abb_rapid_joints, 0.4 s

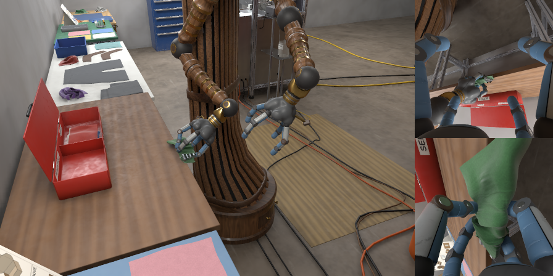R joints 8 -41 17 108 -39 -90 -17, -5 -551 859, -54 -60 -59, 80 -17 -57, 29, tips 0 -26 176, 23 3 175, 4 23 175, -23 -4 175. L joints -52 55 -37 26 61 -82 -147, 331 -480 983, -50 -14 -86, 78 -51 -37, 160, tips 0 89 179, 90 0 179, 0 -90 179, -90 0 179. Torso joints 601. Base. Camera 654 -1505 1599, -42 75 -51, 88 47 -3
T_ROB_R: MoveAbsJ [8.2,-41.2,16.6,108.0,-39.1,-90.2,-17.3], vmax, fine, tool0;
T_ROB_R: g_MoveTo 29.0;
T_ROB_R: Set_thumb [0.0,-25.5,176.0];
T_ROB_R: Set_index [22.9,3.0,174.9];
T_ROB_R: Set_middle [3.6,23.1,175.2];
T_ROB_R: Set_ring [-23.0,-3.8,175.3];
T_ROB_L: MoveAbsJ [-52.0,55.4,-36.5,26.1,61.3,-82.3,-147.0], vmax, fine, tool0;
T_ROB_L: g_MoveTo 159.7;
T_ROB_L: Set_thumb [0.0,89.4,178.5];
T_ROB_L: Set_index [89.6,0.1,178.9];
T_ROB_L: Set_middle [0.0,-89.9,178.7];
T_ROB_L: Set_ring [-90.1,0.0,179.1];
Set_torso [601.0];
Set_base [0.0,0.0,0.0];

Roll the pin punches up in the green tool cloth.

T_ROB_R: MoveAbsJ [8.2,-41.3,16.8,108.3,-38.9,-90.2,-17.5], vmax, fine, tool0;
T_ROB_R: g_MoveTo 13.4;
T_ROB_R: Set_thumb [0.0,-17.0,172.1];
T_ROB_R: Set_index [9.9,0.0,168.9];
T_ROB_R: Set_middle [-0.2,9.1,169.1];
T_ROB_R: Set_ring [-9.4,0.2,169.1];
T_ROB_L: g_MoveTo 159.5;
T_ROB_L: Set_thumb [0.0,89.6,178.5];
T_ROB_L: Set_index [90.2,0.1,178.4];
T_ROB_L: Set_middle [0.0,-89.4,178.5];
T_ROB_L: Set_ring [-90.2,0.0,178.5];
Set_base [-0.1,-0.1,0.0];
